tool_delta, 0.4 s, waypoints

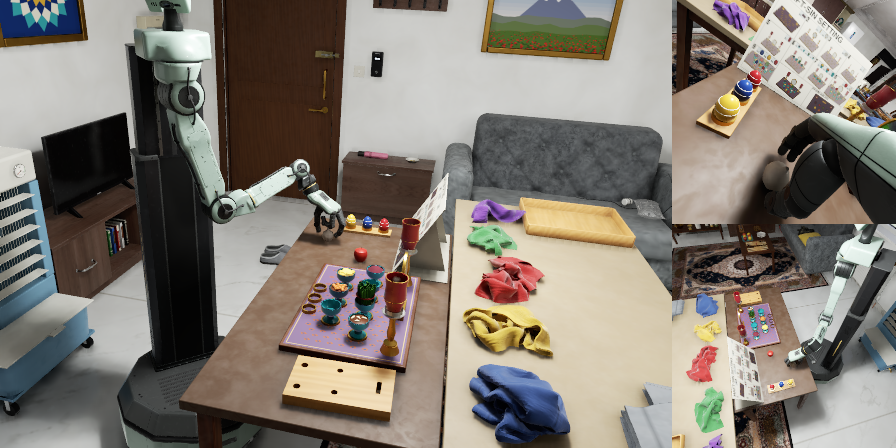R 9 819 1876, 0 100 0, 92 0 -40, 59, tips 19 17 149, 31 95 150, 8 95 150, -13 49 80. Base. Camera 1642, 2 39 92, 100 -5 0

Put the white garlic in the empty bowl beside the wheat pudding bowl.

R501500504500500500497t500503500i500498500m500499500r500499500 B500500500
